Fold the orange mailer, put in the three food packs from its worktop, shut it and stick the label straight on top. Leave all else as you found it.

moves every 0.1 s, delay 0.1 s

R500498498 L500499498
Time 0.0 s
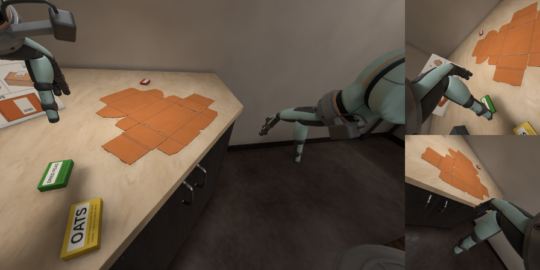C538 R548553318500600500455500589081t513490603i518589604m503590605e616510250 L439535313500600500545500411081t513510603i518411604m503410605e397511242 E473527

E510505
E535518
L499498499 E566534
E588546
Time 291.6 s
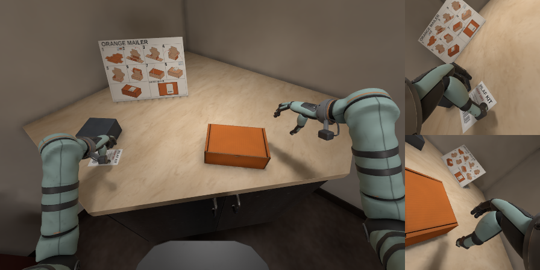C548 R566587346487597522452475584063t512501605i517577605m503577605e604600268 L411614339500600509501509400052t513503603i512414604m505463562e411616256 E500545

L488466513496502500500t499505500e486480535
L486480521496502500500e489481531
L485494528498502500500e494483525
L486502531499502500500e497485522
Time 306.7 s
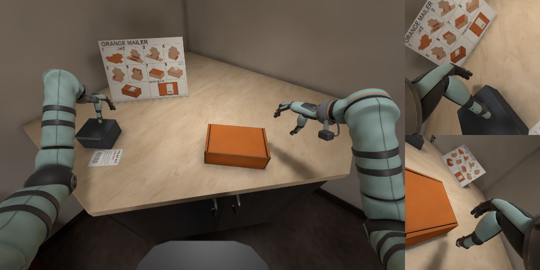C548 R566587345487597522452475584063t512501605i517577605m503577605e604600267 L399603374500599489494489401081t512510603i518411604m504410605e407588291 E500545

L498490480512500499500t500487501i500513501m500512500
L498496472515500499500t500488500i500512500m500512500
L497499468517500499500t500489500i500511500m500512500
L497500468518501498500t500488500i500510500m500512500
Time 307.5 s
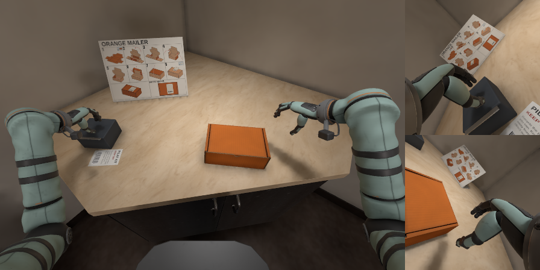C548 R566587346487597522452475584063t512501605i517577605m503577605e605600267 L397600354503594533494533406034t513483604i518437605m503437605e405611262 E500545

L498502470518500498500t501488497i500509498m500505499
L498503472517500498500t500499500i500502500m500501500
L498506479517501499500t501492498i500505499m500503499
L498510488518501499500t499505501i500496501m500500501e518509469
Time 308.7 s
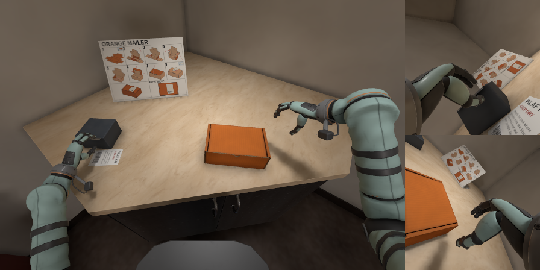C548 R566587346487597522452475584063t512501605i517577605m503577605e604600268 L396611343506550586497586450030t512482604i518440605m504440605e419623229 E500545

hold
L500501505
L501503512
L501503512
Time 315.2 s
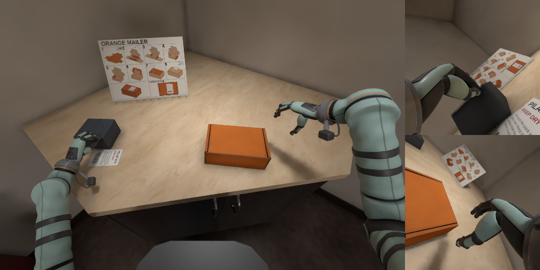C548 R566587345487597522452475584063t512501605i517577605m503577605e605600266 L397611347507551586496586450000t513467605i517456603m503454604e419623232 E500545

hold
L499493495
L499493494
L499492494
hold
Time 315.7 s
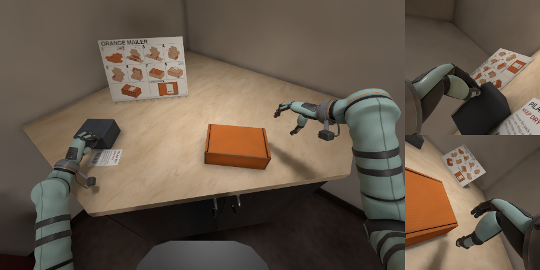C548 R566588345487597522452475584063t512501605i517577605m503577605e605600266 L397611347507551586496586450000t513467605i517456603m503454604e419623232 E500545

L499492494
L499492494
hold
hold
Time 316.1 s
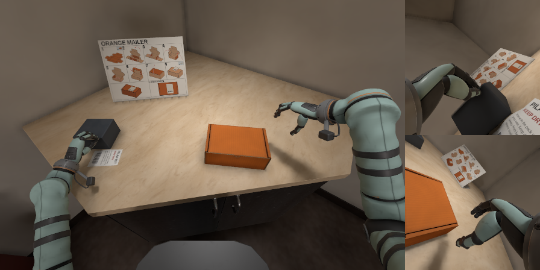C548 R566587345487597522452475584063t512501605i517577605m503577605e605600266 L396610346507551586496586450000t513467605i517456603m503454604e419623231 E500545

hold
L499492494
hold
L499491494t504462475m501508497
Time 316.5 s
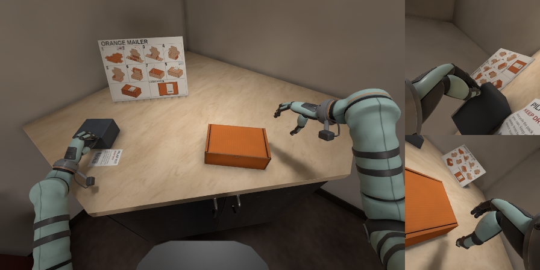C548 R566588345487597522452475584063t512501605i517577605m503577605e605600266 L396610346507551586496586450000t513467605i517456603m503454604e418623231 E500545

hold
L500492494
hold
hold
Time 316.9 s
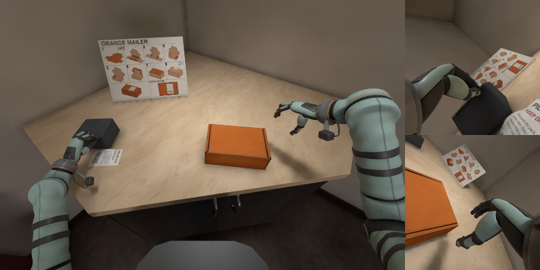C548 R566587345487597522452475584063t512501605i517577605m503577605e605600266 L396610346506551586496586450000t513467605i517456603m503455604e418622231 E500545

L500493496
L499493496
L498494497
L498495498t504462474i500515493m501507496
L497499502t508473481i499518489m501510494
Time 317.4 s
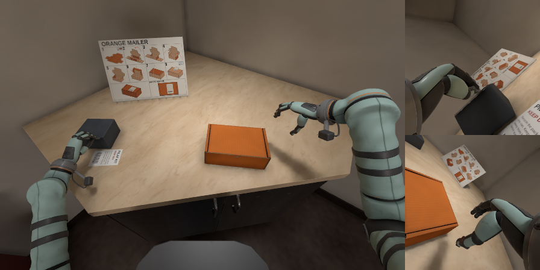C548 R566587345487597522452475584063t512501605i517577605m503577605e605600267 L395609346506550586496587450000t510457601i517458603m503456604e417622232 E500545

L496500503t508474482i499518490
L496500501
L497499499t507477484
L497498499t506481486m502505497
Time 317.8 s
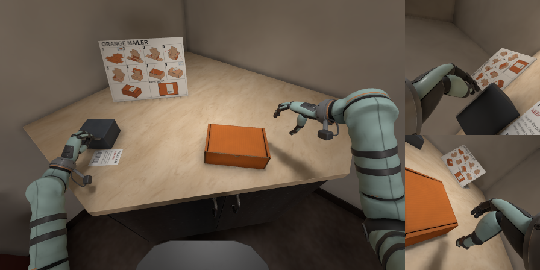C548 R566588346487597522452475584063t512501605i517577605m503577605e604600268 L394609347506550586496586450000t511450598i517462601m502460602e416622233 E500545

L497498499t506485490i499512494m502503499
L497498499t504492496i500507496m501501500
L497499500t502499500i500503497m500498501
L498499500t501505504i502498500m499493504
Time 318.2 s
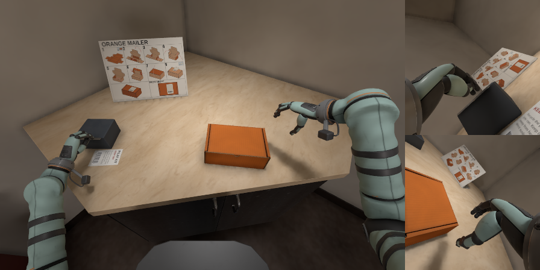C548 R566587346487597522452475584063t512501605i517577605m503577605e604600268 L392609348506550586496586450000t511449598i516462601m504463600e415622234 E500545

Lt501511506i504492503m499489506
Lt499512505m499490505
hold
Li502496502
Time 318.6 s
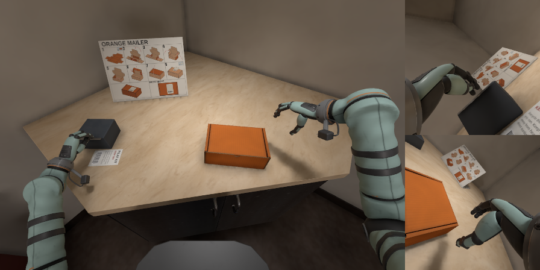C548 R566587346487597522452475584063t512501605i517577605m503577605e604600268 L392609348506550586496586450000t512449599i519458602m504462600e415622234 E500545

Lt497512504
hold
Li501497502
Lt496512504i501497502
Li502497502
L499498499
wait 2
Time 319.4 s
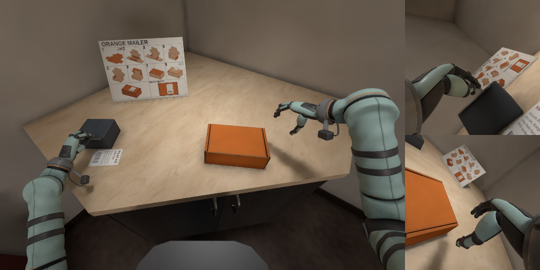C548 R566587346487597522452475584063t512501605i517577605m503577605e604600268 L392609348506550586496586450000t513452599i521457604m503460601e415622234 E500545

L501499498i501497501
L503499492t495513504i501496502m499492503
L505499486t495521504i502491502m499486503
L506499483501499500500t495528504i501484501m500485502
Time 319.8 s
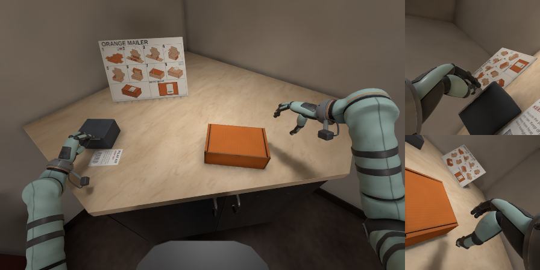C548 R566588346487597522452475584063t512501605i517577605m503577605e604600268 L393609346506550586496586450000t513455600i522454605m503458602e415622232 E500545

L506499484t496526502i499486500m499483502
L504499490t500515501m500490501
L501498496i498496500
Lt502502501i498499500m501498501
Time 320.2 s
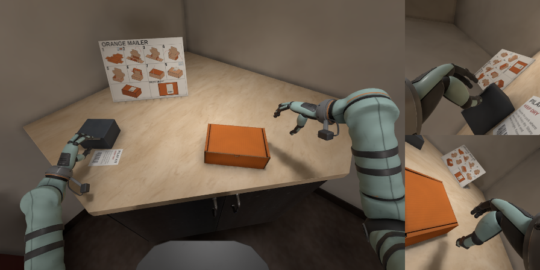C548 R566587346487597522452475584063t512501605i517577605m503577605e604600268 L395609341506550587497587450031t509483604i521439606m503439604e418623227 E500545

Li498500500
L500499499t502499500
L502499500i499500500 B500501501
L505499501 B499502502
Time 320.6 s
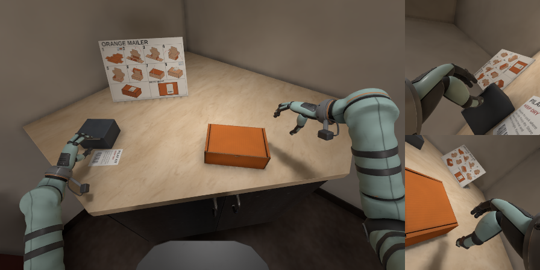C548 R566587346487597522452475584063t512501605i517577605m503577605e604600268 L395609341506550587497587450032t511483604i520439606m503439605e418623227 E500545

L507499503t501500500 B499504504
L509498504500501500500i499501499 B499506506
L512499506500502500500m500501500 B499508507
L514499507500502500500t501500500 B498509508
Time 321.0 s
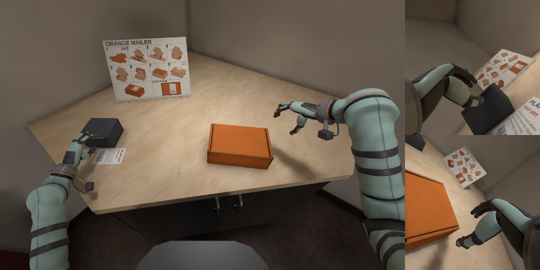C548 R566588346487597522452475584063t512501605i517577605m503577605e604600268 L398609343506550586496587450031t512482604i519439605m503439605e419623228 E500545

L517499508500502500500i499500500 B497510510
L520498508500503500500 B497511512
L522498508 B497513513
L524499510500502500500e513503510 B497514513
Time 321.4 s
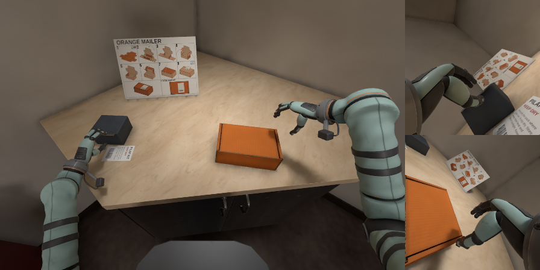C548 R566587346487597522452475584063t512501605i517577605m503577605e605600267 L407609347509550586494587450030t512482604i518440605m503439605e422624231 E500545

L524499511500503500500e513502512 B497514514
L525499511500504500500e513502511 B497515514
L528498510500503500500e513502510 B497515515
L528498510500503500500e514501510 B496515515
